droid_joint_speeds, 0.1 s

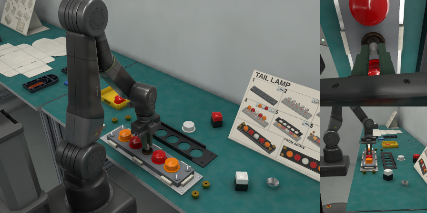R joints -12 20 124 0 35 -77, 341 -5 66, 0 0 -100, 100 -1 0, 14. Torso joints 410. Base. Camera -335 -735 902, 60 58 -55, 69 -73 -2

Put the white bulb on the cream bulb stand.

[-0.01, -0.33, -0.16, 0.00, 0.50, 0.01, 1.00, 0.000, 0.000, 0.000, 0.00]
